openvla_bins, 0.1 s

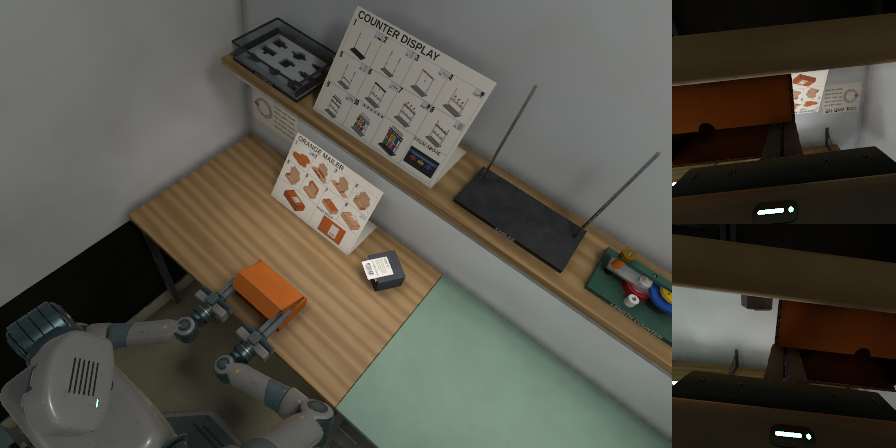R -169 295 1495, 66 -60 46, -74 -61 28, 4. L -322 180 1555, 62 -62 49, -79 -53 32, 2. Base. Camera 2308, 11 -56 -82

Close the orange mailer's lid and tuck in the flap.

128 128 128 128 128 128 22 128 128 128 128 128 128 7 128 128 128
